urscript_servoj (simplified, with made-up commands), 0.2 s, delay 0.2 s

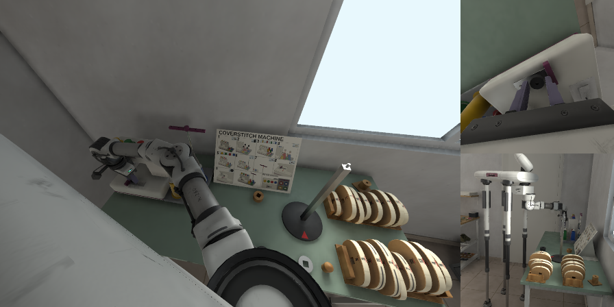R joints -53 87 -101 51 -89 79 -80, 393 664 857, 5 2 -100, -7 100 1, 33. Torso joints 687. Base. Head 29 46. Camera 241 39 1480, 61 33 -72, 48 -88 0
servoj([-0.9193, 1.5178, -1.7599, 0.8896, -1.5466, 1.3848, -1.3970])
rq_move(179)
set_torso([0.687])
set_base([0.000, 0.000, 0.0000])
set_head([0.4990, 0.7983])

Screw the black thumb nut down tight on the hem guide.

servoj([-0.9233, 1.5161, -1.7569, 0.8826, -1.5500, 1.3914, -2.2304])
